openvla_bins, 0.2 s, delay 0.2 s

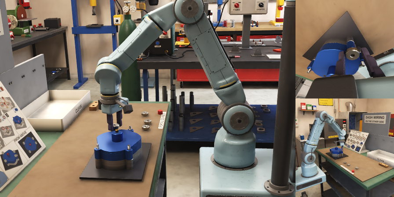R -125 97 1249, 2 96 29, 55 -26 79, 37. Base. Camera 563, -3 -95 -30

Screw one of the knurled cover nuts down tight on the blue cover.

134 128 129 125 49 103 132 128 128 128
